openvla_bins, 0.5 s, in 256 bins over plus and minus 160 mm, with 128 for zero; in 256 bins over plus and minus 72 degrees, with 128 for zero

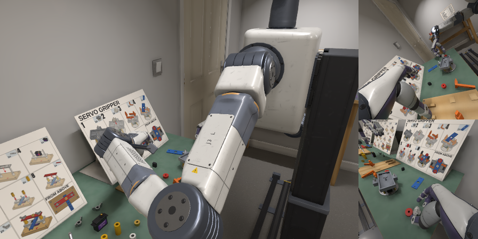R 123 114 1142, -5 99 -15, -99 -3 10, 24, tips 15 20 125, 15 74 126, 7 43 74, -10 40 66, -22 39 59. L -121 124 820, 10 68 72, -20 73 -66, 96, tips 15 12 123, 21 -106 124, 4 -106 125, -13 -107 122, -28 -104 102. Base. Camera 596, -1 -92 -39

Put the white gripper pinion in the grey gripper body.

128 141 133 121 127 129 63 128 128 128 128 128 128 128 128 128 128 128 128 128 128 128 128 128 128 128 128 128 255 128 128 128 128 128 128 128 128 128 128 128 128 128 128 128 128 128 128
